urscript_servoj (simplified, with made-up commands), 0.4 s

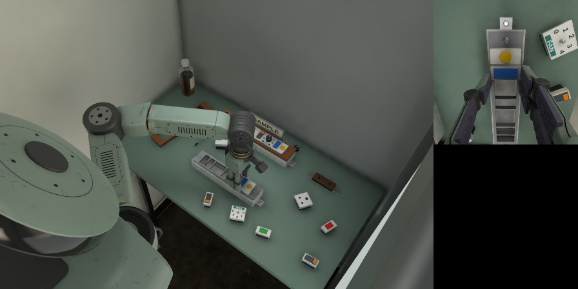R joints -63 95 87 121 84 89 31, 641 18 65, 1 -1 -100, -100 -3 -1, 41. Torso joints 606. Base. Camera 94 -374 1130, 45 40 -80, 65 -76 -1
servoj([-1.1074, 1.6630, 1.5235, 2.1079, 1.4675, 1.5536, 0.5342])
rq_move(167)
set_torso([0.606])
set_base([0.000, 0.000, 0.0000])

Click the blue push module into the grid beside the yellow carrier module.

servoj([-1.0992, 1.6539, 1.5526, 2.1062, 1.4883, 1.5443, 0.5295])
rq_move(190)
set_torso([0.604])
set_base([0.000, 0.000, -0.0001])
